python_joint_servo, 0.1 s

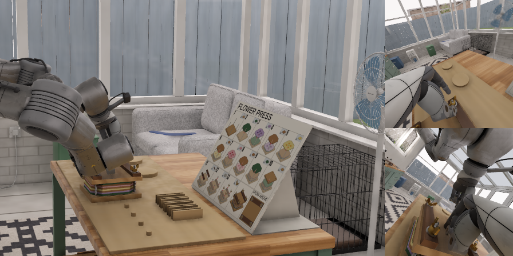R joints 71 47 -98 98 48 14 25, 641 1 82, 14 57 -81, 19 79 58, 0, tips 22 47 87, 18 53 135, 7 47 81, -11 44 72. L joints 72 30 -77 100 46 -114 166, 688 70 119, 36 -6 -93, -17 -98 -1, 18, tips 15 -26 134, 16 -75 136, 6 -47 80, -10 -43 72. Torso joints 738. Base. Camera 274 -1629 526, 34 92 -19, 94 -34 3
right.servo_j([1.239, 0.827, -1.714, 1.710, 0.844, 0.245, 0.437])
right.gripper.move(0.000)
right.move_thumb(0.022, 0.047, 0.087)
right.move_index(0.018, 0.053, 0.135)
right.move_middle(0.007, 0.047, 0.081)
right.move_ring(-0.011, 0.044, 0.072)
left.servo_j([1.250, 0.520, -1.337, 1.741, 0.803, -1.994, 2.892])
left.gripper.move(0.018)
left.move_thumb(0.015, -0.026, 0.134)
left.move_index(0.016, -0.075, 0.136)
left.move_middle(0.006, -0.047, 0.080)
left.move_ring(-0.010, -0.043, 0.072)
torso.move(0.738)
base.move(0.000, 0.000, 0.000)

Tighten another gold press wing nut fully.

right.servo_j([1.235, 0.818, -1.720, 1.700, 0.845, 0.237, 0.435])
right.move_thumb(0.023, 0.048, 0.087)
right.move_index(0.020, 0.042, 0.131)
left.servo_j([1.295, 0.512, -1.375, 1.708, 0.883, -1.997, 3.001])
left.move_thumb(0.014, -0.026, 0.134)
left.move_index(0.016, -0.074, 0.135)
left.move_middle(0.007, -0.047, 0.080)
left.move_ring(-0.011, -0.043, 0.072)
torso.move(0.737)
